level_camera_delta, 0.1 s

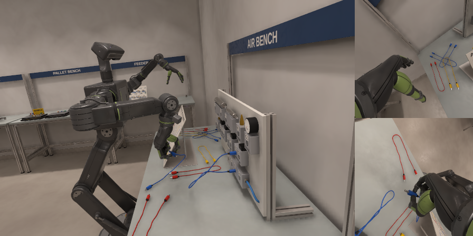R -56 363 799, 40 88 26, -84 47 -26, 2, tips 18 34 106, 19 57 108, 7 45 63, -10 43 56, -22 42 51. L -36 142 1676, -1 100 -1, -100 -1 -2, 96, tips 15 12 123, 21 -106 124, 4 -106 125, -13 -107 122, -28 -104 102. Base. Camera 554, -3 25 97, 99 11 0

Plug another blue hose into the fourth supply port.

R542487472509484482498t501506497i501493496m500499500r499500501l500500500 L500500500 B500500500
